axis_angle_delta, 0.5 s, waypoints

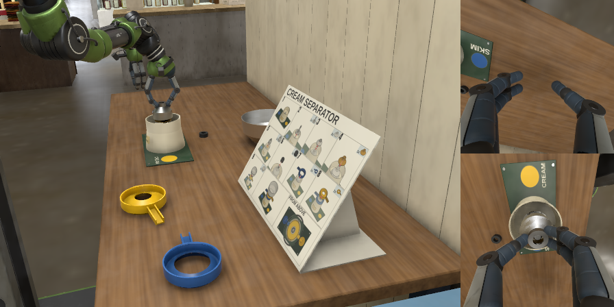R 437 174 160, -8 -2 -100, -99 8 8, 23, tips 0 -21 145, 12 19 146, -12 20 146. L 393 479 162, 0 0 -100, -19 98 0, 46, tips 0 32 145, 12 -31 147, -12 -31 147. Base. Camera 245 -1206 545, 27 88 -39, 95 -31 -4

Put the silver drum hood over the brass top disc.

right position: 0.0 0.1 -1.4; rotation: 0.71 -0.67 -0.21 0.1; gripper: 0.9; thumb: 0.0 1.3 -0.5; index: 0.0 -1.3 -0.5; middle: 0.0 -1.0 -0.3
left position: 0.0 0.0 0.0; gripper: 4.5; thumb: 0.0 0.0 0.0; index: 0.0 0.0 0.0; middle: 0.0 0.0 0.0
base: 0.0 0.0 0.0
